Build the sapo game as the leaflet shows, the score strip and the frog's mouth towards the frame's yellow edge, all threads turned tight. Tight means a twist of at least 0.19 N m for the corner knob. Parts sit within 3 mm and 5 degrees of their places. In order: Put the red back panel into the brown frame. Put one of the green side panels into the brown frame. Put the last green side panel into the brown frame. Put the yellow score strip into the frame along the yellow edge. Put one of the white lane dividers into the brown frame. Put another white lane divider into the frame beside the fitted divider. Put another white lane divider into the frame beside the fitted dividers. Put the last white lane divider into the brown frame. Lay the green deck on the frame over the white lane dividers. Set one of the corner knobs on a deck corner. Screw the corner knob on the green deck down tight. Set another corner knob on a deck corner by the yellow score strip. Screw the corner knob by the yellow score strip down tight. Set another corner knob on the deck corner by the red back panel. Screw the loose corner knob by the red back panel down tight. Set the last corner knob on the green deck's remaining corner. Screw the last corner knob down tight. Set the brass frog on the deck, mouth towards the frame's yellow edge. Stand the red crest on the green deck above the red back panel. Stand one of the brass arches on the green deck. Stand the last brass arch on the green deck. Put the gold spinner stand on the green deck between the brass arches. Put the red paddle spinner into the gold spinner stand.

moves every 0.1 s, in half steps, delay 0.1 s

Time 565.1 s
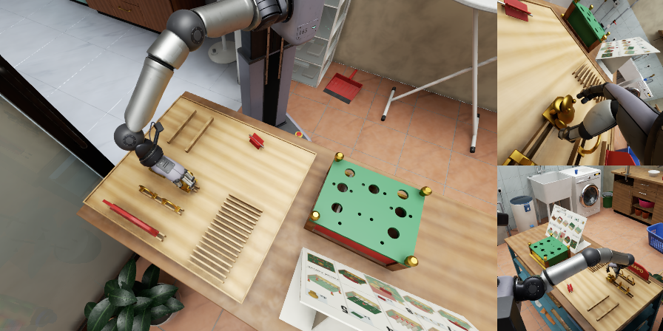C561 R443669333500600501587500451062t512502605i520577605m505576605r491534555e459589395

R501538503
R501520503
hold
hold
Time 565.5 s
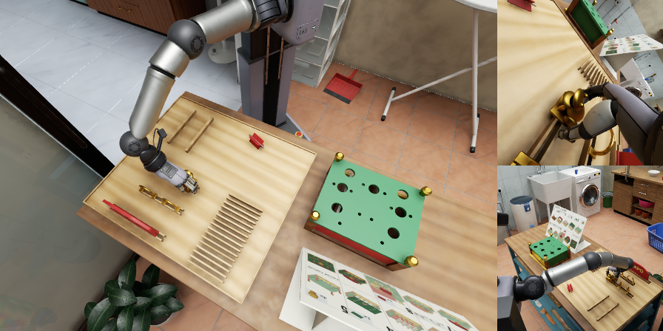C561 R443675333500600500587500451062t512502605i520577605m505576605r491534555e458595395

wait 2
Rt500504500i500495500m500495500
hold
Rt500504500i500495500m500495500
Rt500504500i500495500m500495500
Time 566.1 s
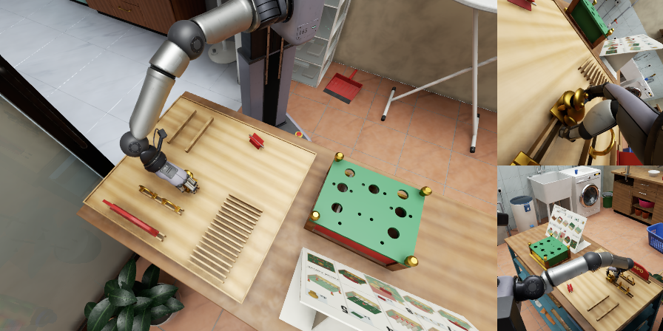C561 R443675333500600500587500451056t513505605i520573605m505573605r491534555e457595395

Rt500504500i500495500m500495500
Rt500504500i500495500m500495500
Rt500504500i500495500m500495500
Rt500504500i500495500m501500500
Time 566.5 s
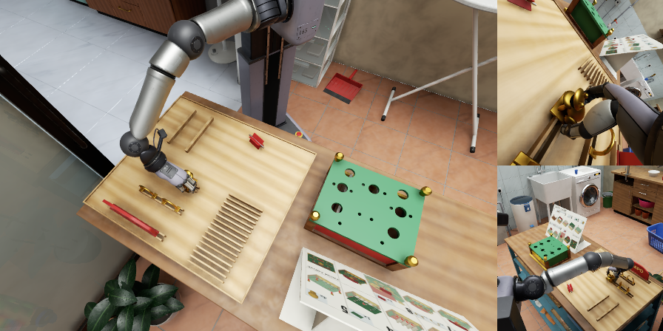C561 R443675333500600500587500451046t513509605i520568605m505568605r491534555e457595395

Ri500498500m500499500
Rt501511499i499496499m500495499r500500498
Rt501519497i499492499m500491498
Rt501520497i499490499m500490498r500500497
Rt501521496i499488498m500488497
R504496501r500500498
R504486501r500500498
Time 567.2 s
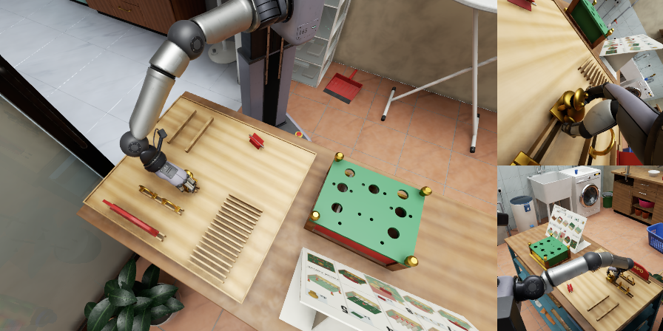C561 R443675333500600500587500451042t513512605i520565605m505566605r491534552e457595395

R504468501r500500498
R504442501
R504418501r500501498
R501408503
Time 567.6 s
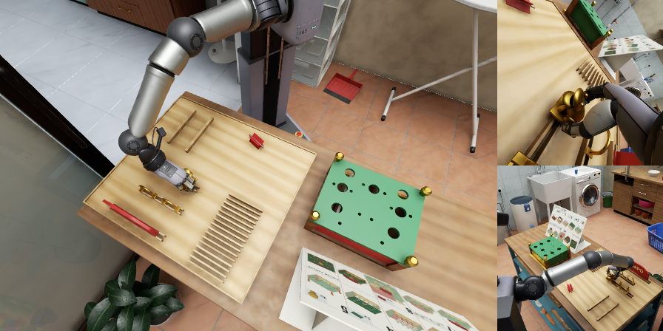C561 R443672333500600500587500451041t513511605i520565605m505565605r491534550e458592395

R501416503
R500436504r500501498e513464501
hold
R501480503
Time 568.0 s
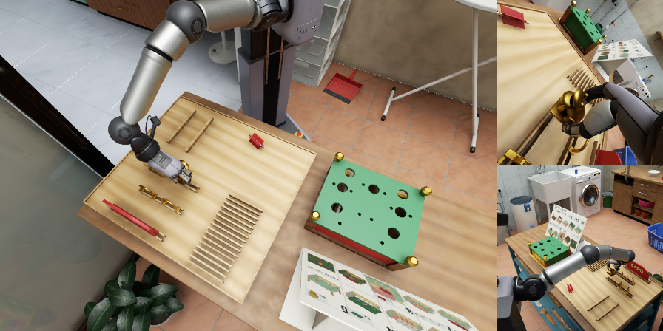C561 R443660333500600500587500451041t513512605i520565605m505565605r491535548e460584396

hold
hold
hold
B501501501
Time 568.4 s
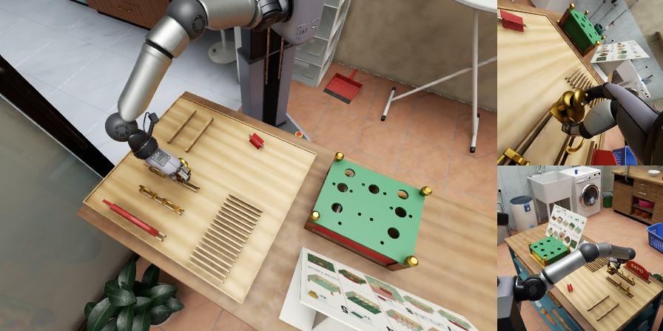C561 R443658333500600500587500451041t513512605i520565605m505565605r491535547e461583396

B504506510
B511516527
B518527545
B524535558
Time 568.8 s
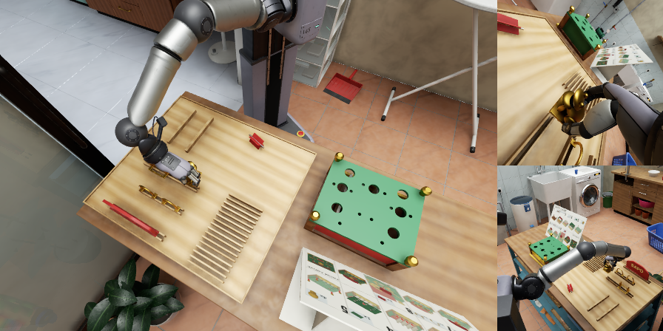C561 R454658329500600500590500456041t513511605i520565605m505565605r491535547e467582394

B525538563
B524536559
B520530549
B513520533
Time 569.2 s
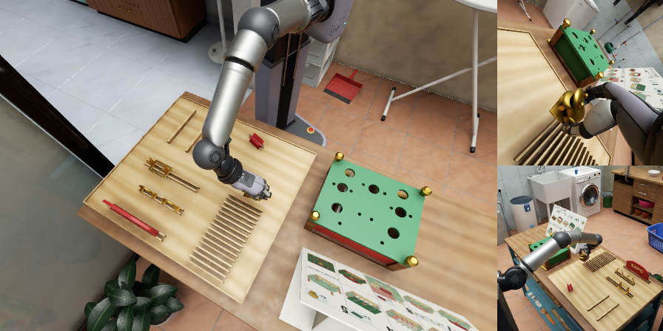C561 R502657318499600500596501472041t513511605i520565605m505565605r491535547e501582384

B505508515
hold
hold
hold
